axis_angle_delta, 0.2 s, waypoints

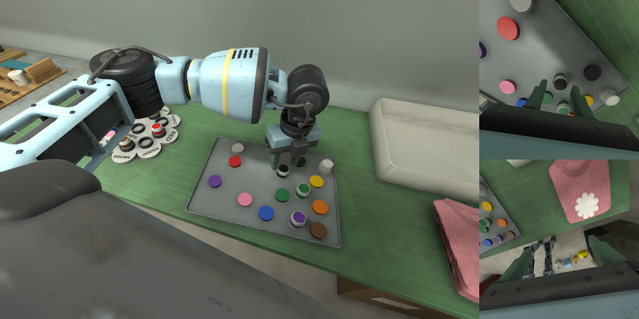R 394 -303 1083, 0 0 -100, 0 -100 0, 110. L 505 55 915, 0 0 -100, 63 -77 -1, 47. Base. Head 25 52. Camera 177 32 1317, 56 26 -78, 42 -91 0

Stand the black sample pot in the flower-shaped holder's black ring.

right position: 0.1 0.1 0.0
left position: 0.2 -0.4 -0.1; rotation: -0.12 -0.30 -0.95 0.6
base: 0.0 0.0 0.0
